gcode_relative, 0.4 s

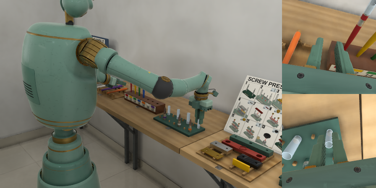R 517 -453 51, 0 0 -100, 1 -100 0, 13. L 472 148 107, 93 0 -37, 1 -100 0, 23. Base. Camera -523 -1304 647, 58 74 -33, 79 -62 1

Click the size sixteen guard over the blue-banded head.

T1 G91 G1 X-0.3 Y-0.3 Z2.3 A0.0 B0.0 C0.0 S0.0
